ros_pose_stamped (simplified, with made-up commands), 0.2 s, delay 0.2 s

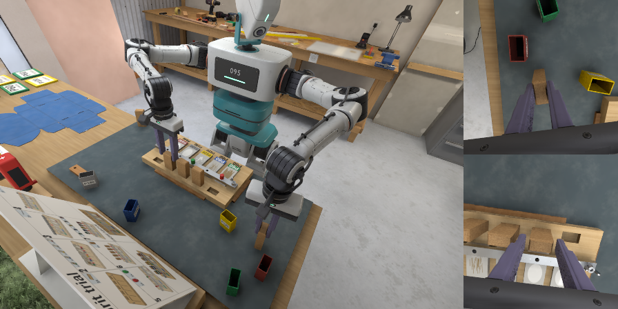R 492 -60 957, 0 0 -100, -1 -100 0, 52. L 569 370 950, -1 0 -100, 16 -99 0, 21. Base. Camera 923 427 1512, -67 -35 -65, -52 85 8
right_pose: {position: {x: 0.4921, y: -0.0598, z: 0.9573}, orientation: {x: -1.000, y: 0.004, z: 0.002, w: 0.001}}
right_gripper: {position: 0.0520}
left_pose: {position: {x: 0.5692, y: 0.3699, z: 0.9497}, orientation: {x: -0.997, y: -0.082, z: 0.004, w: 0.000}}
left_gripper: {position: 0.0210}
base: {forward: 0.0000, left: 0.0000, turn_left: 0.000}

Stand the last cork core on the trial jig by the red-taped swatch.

right_pose: {position: {x: 0.4796, y: -0.0873, z: 1.0257}, orientation: {x: -1.000, y: -0.018, z: 0.005, w: -0.002}}
left_pose: {position: {x: 0.5508, y: 0.3154, z: 1.0102}, orientation: {x: -0.993, y: 0.117, z: 0.002, w: 0.000}}
left_gripper: {position: 0.0000}
base: {forward: -0.0001, left: 0.0000, turn_left: 0.000}
